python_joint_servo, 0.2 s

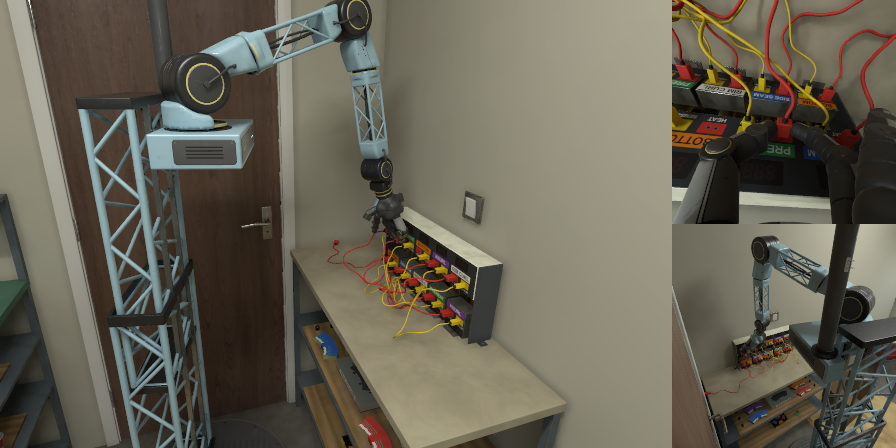R joints -33 64 -7 109 -9 -14 -70, 665 291 189, 35 12 -93, -34 94 0, 15, tips 0 -21 176, 30 113 167, 0 18 177, -30 123 158. Torso joints 954. Base. Camera 285 -1076 737, 11 93 -34, 99 -11 2
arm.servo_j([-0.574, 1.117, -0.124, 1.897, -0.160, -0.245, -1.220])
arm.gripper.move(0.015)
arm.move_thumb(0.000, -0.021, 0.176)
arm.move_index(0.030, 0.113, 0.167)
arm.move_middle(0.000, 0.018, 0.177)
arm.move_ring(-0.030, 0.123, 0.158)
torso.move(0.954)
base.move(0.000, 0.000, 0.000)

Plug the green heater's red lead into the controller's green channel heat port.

arm.servo_j([-0.567, 1.128, -0.122, 1.865, -0.162, -0.230, -1.217])
arm.gripper.move(0.001)
arm.move_thumb(0.000, -0.004, 0.169)
arm.move_index(0.030, 0.115, 0.166)
arm.move_middle(0.000, -0.008, 0.166)
arm.move_ring(-0.030, 0.126, 0.155)
